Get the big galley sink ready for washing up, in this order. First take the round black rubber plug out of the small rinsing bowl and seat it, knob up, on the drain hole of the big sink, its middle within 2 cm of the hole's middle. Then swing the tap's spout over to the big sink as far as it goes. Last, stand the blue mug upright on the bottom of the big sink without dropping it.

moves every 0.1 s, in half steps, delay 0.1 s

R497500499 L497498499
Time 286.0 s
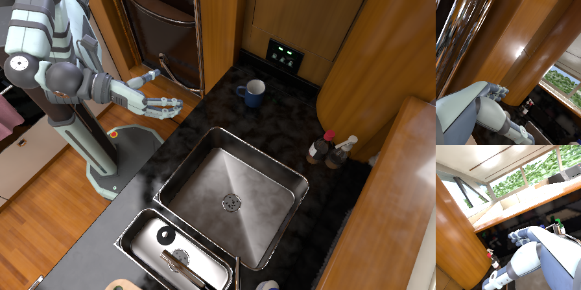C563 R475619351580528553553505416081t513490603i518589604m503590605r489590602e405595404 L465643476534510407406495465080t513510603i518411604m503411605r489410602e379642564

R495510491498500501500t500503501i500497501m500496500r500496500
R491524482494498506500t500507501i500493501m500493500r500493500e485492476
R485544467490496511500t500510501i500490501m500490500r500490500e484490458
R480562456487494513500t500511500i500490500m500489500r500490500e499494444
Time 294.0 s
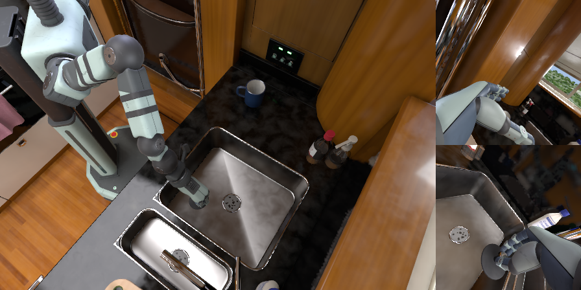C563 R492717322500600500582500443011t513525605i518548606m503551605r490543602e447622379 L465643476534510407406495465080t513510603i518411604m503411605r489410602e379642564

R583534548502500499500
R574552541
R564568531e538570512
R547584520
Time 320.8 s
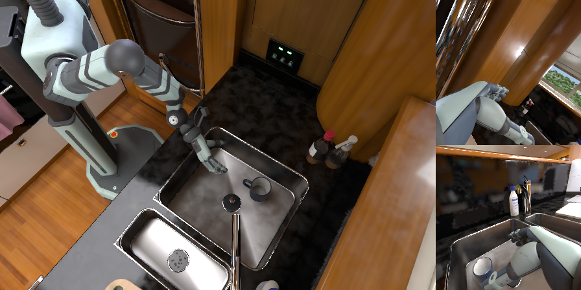C563 R509710352582557499499500400081t513489603i518589604m503590606r489590602e448624377 L465643476534510407406495465080t513510603i518411604m503411605r489410602e379642564

hold
hold
hold
R496500498
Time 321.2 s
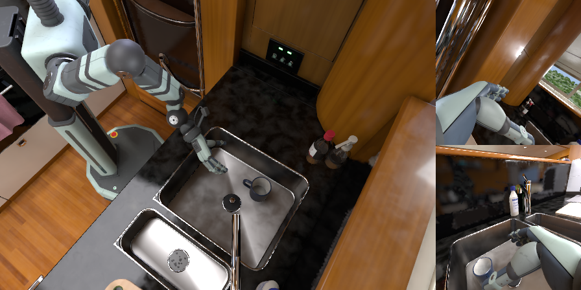C563 R509710352582557499499500400081t513489603i518589604m503590606r489590602e448624377 L465643476534510407406495465080t513510603i518411604m503411605r489410602e379642564

hold
R499500498
hold
hold
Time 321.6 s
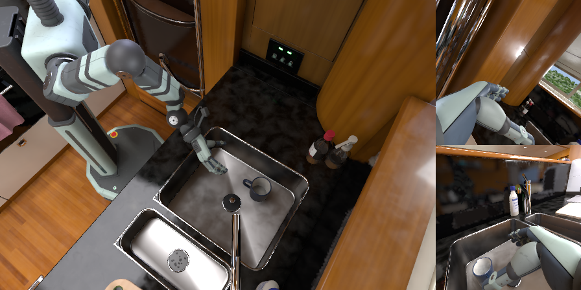C563 R509710352582557499499500400081t513489603i518589604m503590606r489590602e448624377 L465643476534510407406495465080t513510603i518411604m503411605r489410602e379642564

R497500499
hold
hold
hold
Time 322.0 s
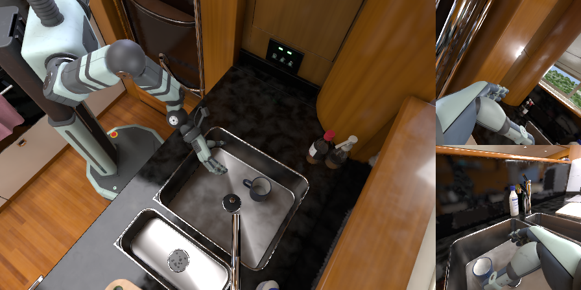C563 R509711352582557499499500400081t513489603i518589604m503590606r489590602e448624377 L465643476534510407406495465080t513510603i518411604m503411605r489410602e379642564

hold
hold
hold
hold
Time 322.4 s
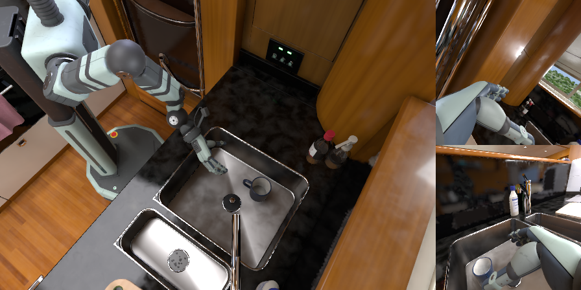C563 R509711352582557499499500400081t513489603i518589604m503590606r489590602e448624377 L465643476534510407406495465080t513510603i518411604m503411605r489410602e379642564

hold
hold
hold
hold
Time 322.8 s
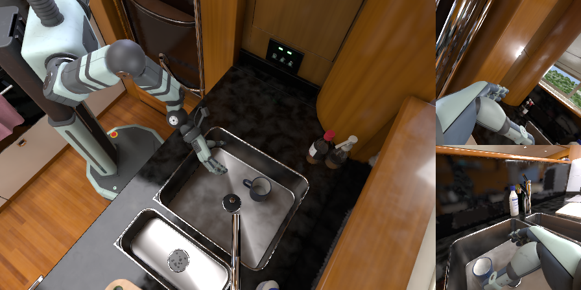C563 R509711352582557499499500400081t513489603i518589604m503590606r489590602e448624377 L465643476534510407406495465080t513510603i518411604m503411605r489410602e379642564

hold
hold
hold
hold
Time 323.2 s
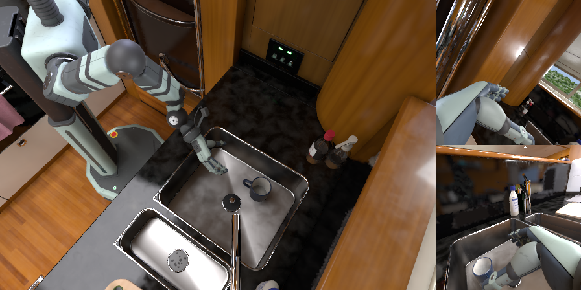C563 R509711352582557499499500400081t513489603i518589604m503590606r489590602e448624377 L465643476534510407406495465080t513510603i518411604m503411605r489410602e379642564

hold
hold
hold
hold
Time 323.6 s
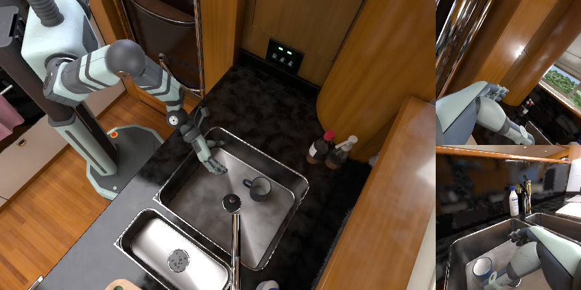C563 R509711352582557499499500400081t513489603i518589604m503590606r489590602e448624377 L465643476534510407406495465080t513510603i518411604m503411605r489410602e379642564

hold
hold
hold
hold
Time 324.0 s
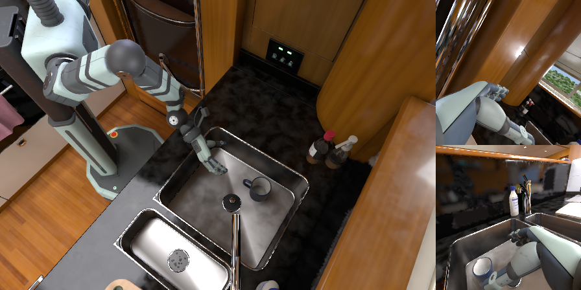C563 R509711352582557499499500400081t513489603i518589604m503590606r489590602e448624377 L465643476534510407406495465080t513510603i518411604m503411605r489410602e379642564

hold
hold
hold
hold
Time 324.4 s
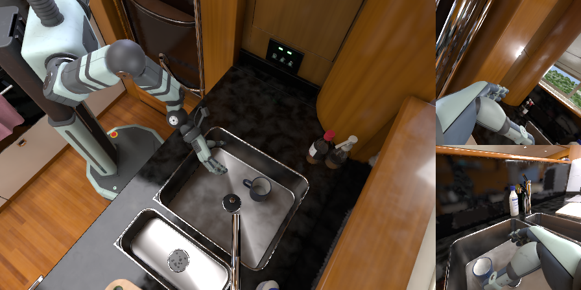C563 R509711352582557499499500400081t513489603i518589604m503590606r489590602e448624377 L465643476534510407406495465080t513510603i518411604m503411605r489410602e379642564

hold
hold
hold
hold
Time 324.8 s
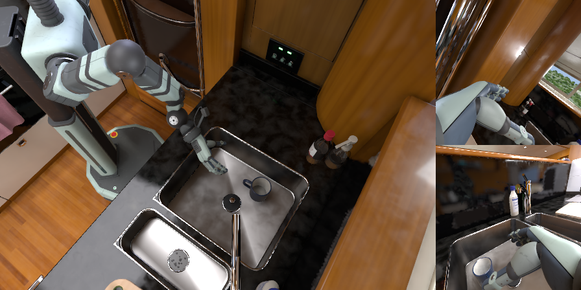C563 R509711352582557499499500400081t513489603i518589604m503590606r489590602e448624377 L465643476534510407406495465080t513510603i518411604m503411605r489410602e379642564

hold
hold
hold
hold
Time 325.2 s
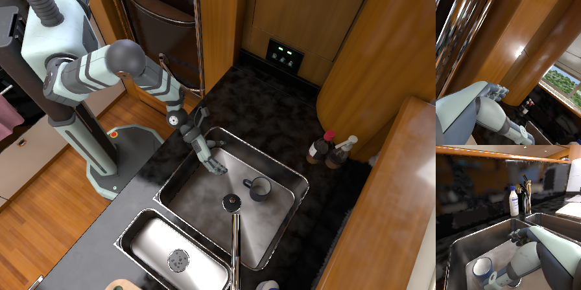C563 R509711352582557499499500400081t513489603i518589604m503590606r489590602e448624377 L465643476534510407406495465080t513510603i518411604m503411605r489410602e379642564

hold
hold
hold
hold
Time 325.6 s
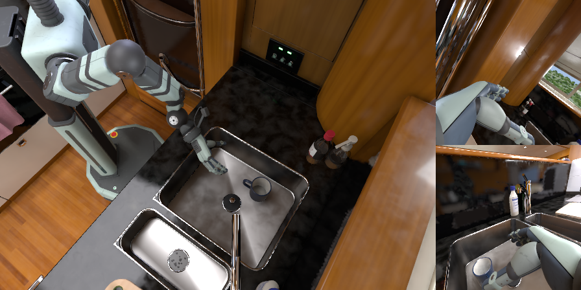C563 R509711352582557499499500400081t513489603i518589604m503590606r489590602e448624377 L465643476534510407406495465080t513510603i518411604m503411605r489410602e379642564

hold
hold
hold
hold
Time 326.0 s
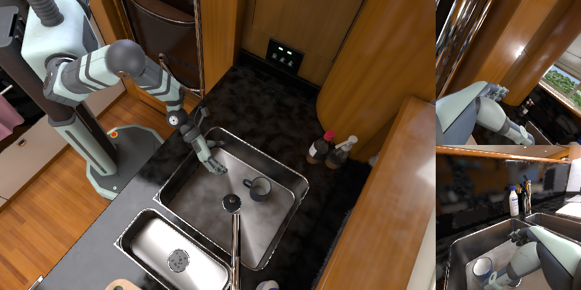C563 R509711352582557499499500400081t513489603i518589604m503590606r489590602e448624377 L465643476534510407406495465080t513510603i518411604m503411605r489410602e379642564

hold
hold
hold
hold
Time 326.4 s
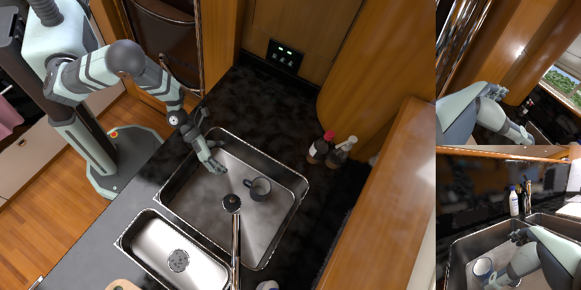C563 R509711352582557499499500400081t513489603i518589604m503590606r489590602e448624377 L465643476534510407406495465080t513510603i518411604m503411605r489410602e379642564

done
